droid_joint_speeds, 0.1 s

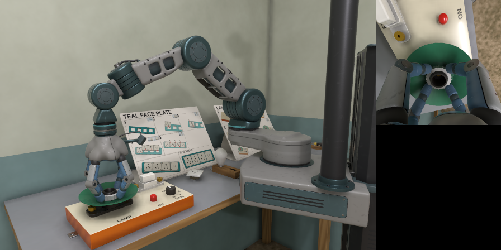R joints 23 -79 44 77 0 59 -40, 480 325 89, 0 0 -100, -9 100 0, 49, tips 0 -33 156, 34 0 156, 0 34 156, -33 0 156. Torso joints 591. Base. Camera -25 831 374, 45 -88 -15, -89 -45 -2

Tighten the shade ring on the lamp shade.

[-0.11, 0.09, -0.07, 0.13, 0.05, -0.04, 2.22, 0.79, 0.000, 0.000, 0.000, 0.000, 0.000, 0.000, 0.000, 0.000, 0.000, 0.000, 0.000, 0.000, 0.000, 0.000, 0.000, 0.00]
